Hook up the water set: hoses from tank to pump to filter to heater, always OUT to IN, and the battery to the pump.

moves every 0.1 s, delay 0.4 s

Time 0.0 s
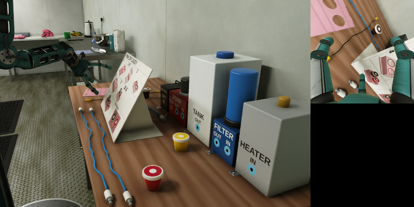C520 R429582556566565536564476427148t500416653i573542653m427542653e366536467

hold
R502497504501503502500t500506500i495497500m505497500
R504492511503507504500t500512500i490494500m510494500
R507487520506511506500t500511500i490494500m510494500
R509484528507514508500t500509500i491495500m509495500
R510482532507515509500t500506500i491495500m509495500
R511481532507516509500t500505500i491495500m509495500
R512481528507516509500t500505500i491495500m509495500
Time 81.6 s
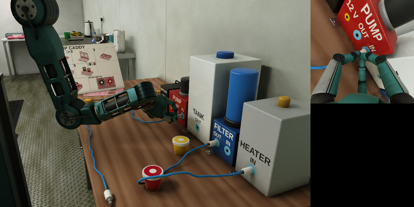C520 R520599482569552550570467437001t500488652i502501650m489506653e429582446

R495502502492511500500t500492501i512507502m494503500
R496501501493511499500t500493501
R498500500496507499500t500498501
hold
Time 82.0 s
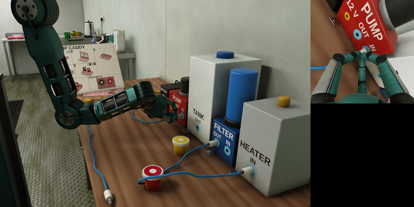C520 R519599482572553545567465434005t500488651i506503651m489506652e426583447

R501500500t500501500
Rt500503500i498499500m502499500
Rt500506500i496498500m504498500
hold
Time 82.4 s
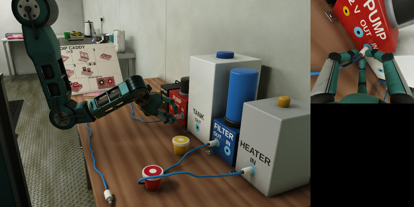C520 R518600482577556531558459430021t500480653i516509652m484509652e422583448

Rt500506500i496497500m504498500
Rt500501499i496497500m504497500
Ri496497500m504498500
Ri495497500m505497500
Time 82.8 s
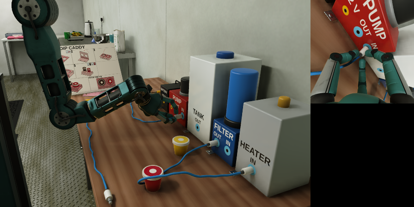C520 R518600482577556531558459430015t500484653i514508653m486508652e422583448

Ri495497500m505497500
Rt500502499i498499498m502499498
R500500500t500506498i493496496m507496496
Rt500507498i492496495m508496495
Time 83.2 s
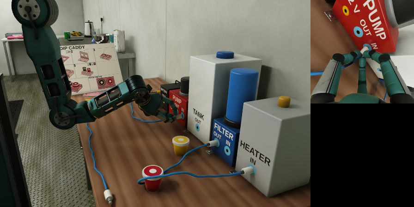C520 R518600482577556531558459430008t500486652i509505653m490506653e422583448

hold
hold
hold
hold
hold
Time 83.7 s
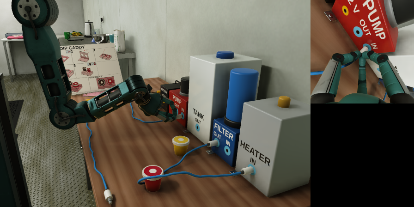C520 R518600482577556531558459430002t500488652i506504652m492504652e422583448

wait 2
R502500500
R503499500
R505498501
R507498503t500504498
R509498504500500499500
R511498505
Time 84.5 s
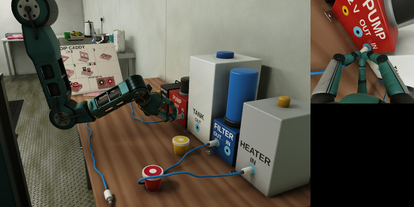C520 R518600482577556531558459430001t500489652i506503652m492504652e423583448

R513497506
R515497507
R516498507
R517499507
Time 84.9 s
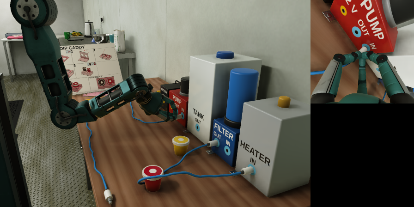C520 R519599482576557531558459430000t500490651i505503651m492505651e425583448

hold
R503503501t500505498i495497497m509495496
R491506497t500506497i494496496m510494495
R484508494t500507497i492496495m511494494
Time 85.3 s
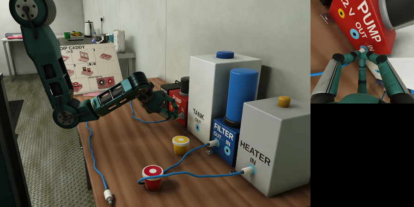C520 R523597484577556531558459430000t500489652i504502651m492505652e428582449

R486508495t500507496i491495494m512493493
Rt500508496i490494494m513493492
Rt500509495i489494493m514492491
hold
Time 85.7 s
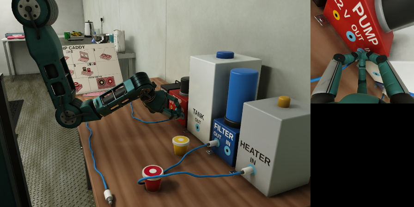C520 R521597483578554531557458430000t500490651i504502651m492504652e425583449

Rt500508496
R498503499t500504498i495497496m508495495
R497501499t500497500i504503500m498501499
R496503499501500498500t500491501i511506501m492505500
R494506499502500494500i511506502m491505501
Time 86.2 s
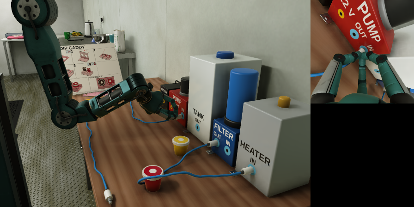C520 R520598483578554531557458429000t500490651i504502651m493504652e424583448

R495507500502500495500t500494501
R498506500
R500505500
R501503500
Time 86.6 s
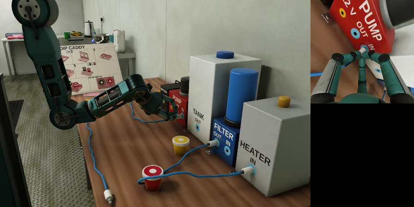C520 R519599482580551532556457429013t500483652i512507651m487507652e420584448

hold
hold
Rt500502500i498499500m502499500
Rt500505500i496498500m504498500
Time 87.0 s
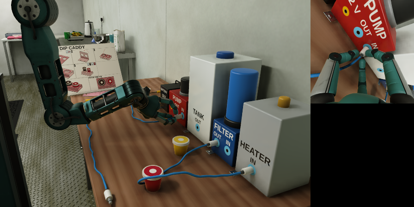C520 R518601482580550532555457429020t500481652i516509652m484509652e418584448

Rm504497500
Rt500505500i496497500m505497500
Rt500501500i498499499m502499499
Rt500504498i493496497m506496497
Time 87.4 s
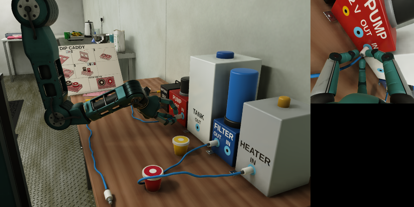C520 R518601482580550532555457429017t500483652i515508653m485508653e418584448

Rt500508496i489494494m510494494
hold
Rt500505498i494496497m506496497
hold
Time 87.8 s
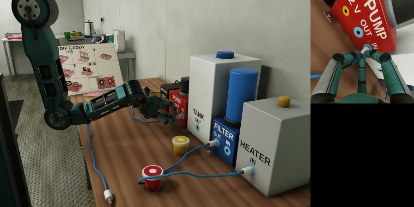C520 R518601482580550532555457429009t500487652i511506652m489506652e418584448

Ri493496496m507496496
Rt500507497i492495495m508495495
Ri491495495m509495495
R501500500t500505498i494497497m506496497
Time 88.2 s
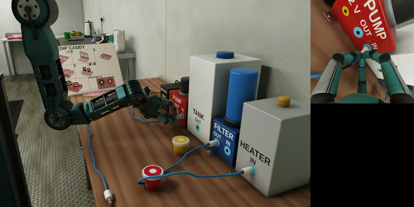C520 R518601482581550532555457429007t500488652i510506652m490506652e418584448

R502499499
R503498500
R505498500i493496496m507496496
R507498501t500506497i493496496m508495495
R508498502t500507497i492495496m509495495
R507499502m510494495
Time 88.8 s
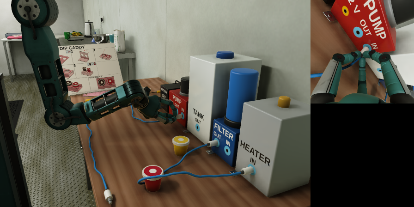C520 R518601482580550532555457429007t500488652i510506651m489506652e419584448

Rt500504498i497498499m507496497
hold
hold
R508499504500500499500
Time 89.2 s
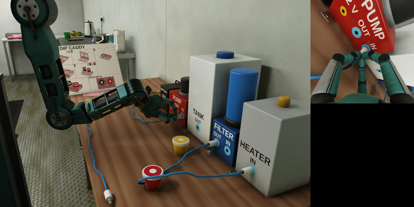C520 R519600482580550532556457429004t500488652i506504650m489506652e421584448

R511498505
R513498506
R514498506
R515499506
R514499505
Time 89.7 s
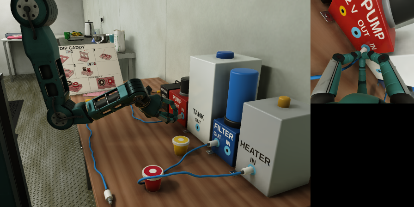C520 R520600483580551532556457429005t500488651i506504650m489506652e421584448

R514499505
R513499505
R504501501
R496503498
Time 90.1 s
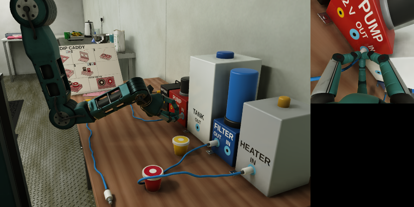C520 R521599483580551532556458429004t500489651i506503650m488507652e423583448

R495503498
R496502499t500505498i497498498m508495496
Rt500506498i495497497m509495495
Rt500504498i498499498m507496496
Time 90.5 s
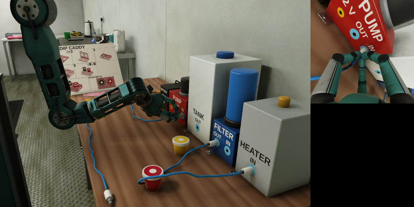C520 R521600483580550532555457429004t500488651i506504650m489506652e421584448

hold
Rt500504498i498499499
Rt500501499i501501501m504498498
Rt500496500i506504502m498501499
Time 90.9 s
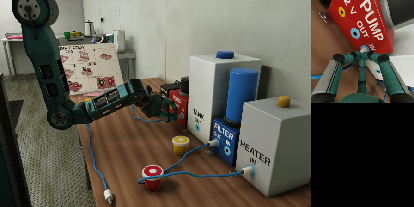C520 R520600483581549532555457428003t500489652i506503650m490506652e420584448

Rt500493501i510506503m494503501
Rt500493501m493504501
R500500500
Rm498501500
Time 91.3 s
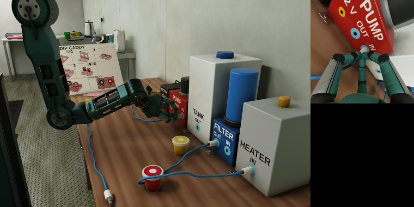C520 R520600483581549532555457428005t500488652i507504650m490506652e420584448

Ri501501500
hold
R499500500
R498499499
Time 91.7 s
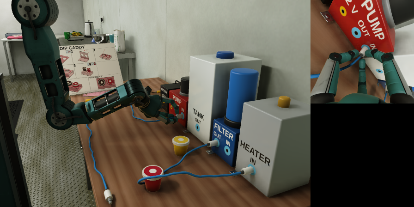C520 R520600483581550532555457429021t500481653i516509652m484509653e420584448

R496497498
R495494498
R493488497
R491482499500499500500t500501500
R484481508498492501500
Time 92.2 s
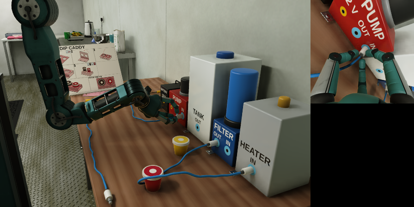C520 R519600482581550532555457429021t500481653i516509652m484509652e419584448

R477482520497486502500
R473486533497484502500
R472491542498486502500
R472494546498488502500
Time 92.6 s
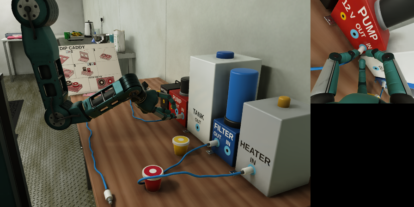C520 R514593483579551535559456432020t500482653i516509652m484509652e419584448

R472496547498489502500
R473498548498489502500
R474500548499490501500
R474501548499490501500
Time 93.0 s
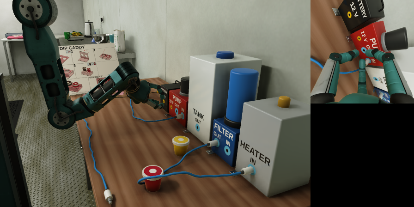C520 R502589500569554548572456447020t500482653i516509652m484509652e420584450

R474502548499491502500
R474503548499491502500
R474503549499491501500
R474504548499491501500
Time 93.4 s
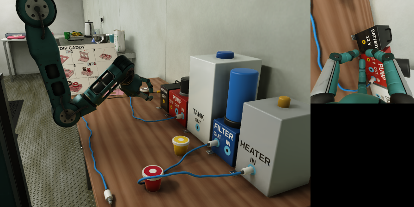C520 R490588521560557556580456460020t500482653i516509652m484509652e422583453

R474505548499491502500
R475506548499490502500
R476507547498490502500
R476509547498490502500
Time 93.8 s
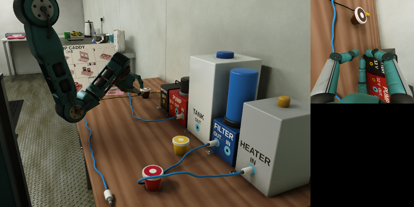C520 R479590542551559562585457471020t500482653i516509652m484509652e425582461

R475509548499490502500
R476510548499489502500
R477512547498488502500
R480513544498486502500
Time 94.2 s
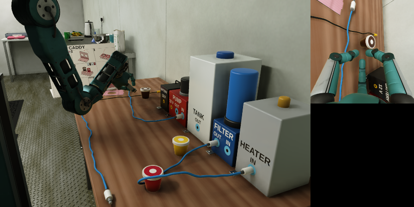C520 R468593563540563567590459485020t500482653i516509652m484509652e428579472

R484514540498486502500
R491512529498487502500
R497509517498489502500
R501504507499494502500
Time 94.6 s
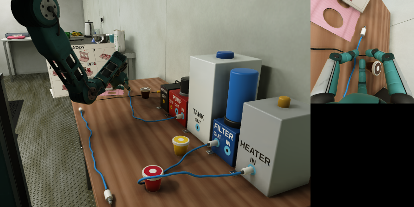C520 R457599584527565571592461502020t500482653i516509652m484509652e431573486

hold
R500500499
hold
hold
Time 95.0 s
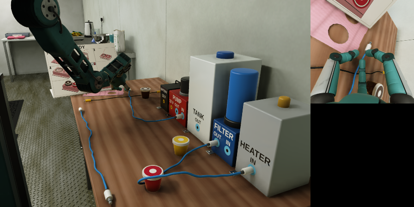C520 R455603593514568572592464516020t500482653i516509652m484509652e434566495

hold
R509498507500495500500t500499500
R517498513499491499500
R521505515499490499500
R519514514499490500500
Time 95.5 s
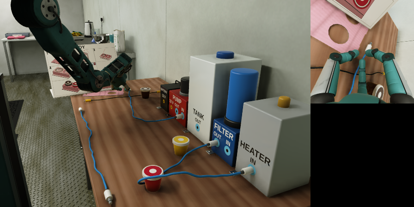C520 R455603593514568572592464516020t500482653i516509652m484509652e435566495

R511515511
R503511507500498500500
R498508504
R499504503
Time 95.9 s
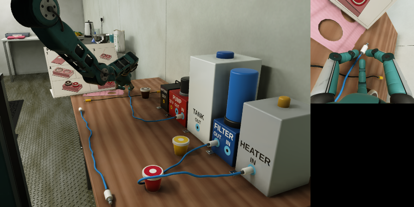C520 R461604598506568573589463528021t500481653i516509652m484509652e443554504

R500503501
hold
hold
Rt500501501i498499500m502499500
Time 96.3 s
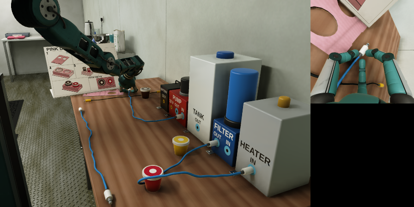C520 R463608601503568573588463531020t500482652i516509652m484509652e445549508

Rt500504501i496498500m504498500
R500503500
Rt500504500i496497500m504497500
Rt500504500i496497500m504497500
Rt500501500i498499499m501499499
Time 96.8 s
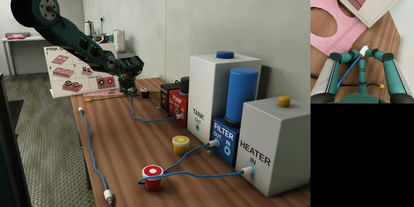C520 R463609601502568573588463531018t500483652i515509652m485509652e445549508

Rt500504498i494497497m505497497
Rt500507497i491495495m509495495
hold
hold
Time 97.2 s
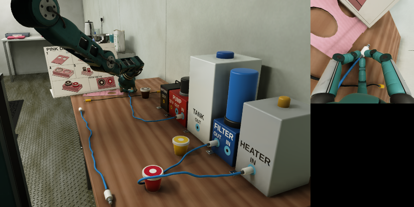C520 R463609601503568573588463531011t500488653i513507653m488507653e445549508

hold
hold
R500503499
hold
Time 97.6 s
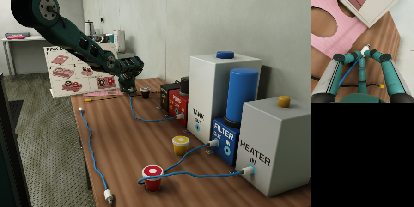C520 R463609601503568573588463531009t500488653i512507653m489506652e445549508

hold
R500500500
R500496500
R500491499
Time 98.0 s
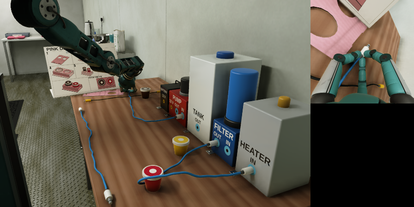C520 R463609601503568573588463531009t500488653i512507652m489506652e445549508

R500487499t500505498i494497498m506496497
R501485500t500504498i497498499m505497498
R500486500
R500491500m506497497
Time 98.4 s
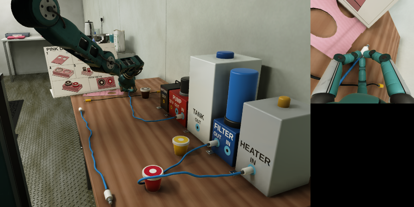C520 R463607601503568573588463531007t500489653i509505651m489506652e445550507

Rt500505498
hold
hold
hold
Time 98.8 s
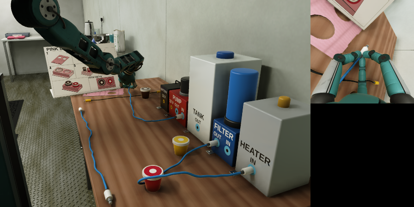C520 R463602601503568573588463531007t500488653i509505652m489507653e445551507

R502484492502504500500
R504470485503507499500
R503477487i496498498
R501491495501502500500t500506497i495497497m507496496
Rm508496496
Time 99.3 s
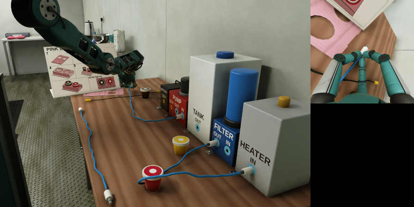C520 R463601601503568573588463531007t500488653i509505652m489506653e444553505

Ri494497497
R500500500
hold
hold
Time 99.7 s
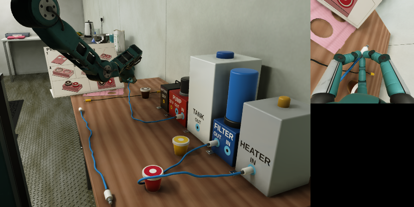C520 R464593597508566574589462524007t500488653i509505652m489506653e443558501

R500500500
R500501501
Re500494500
R500500500e500490500
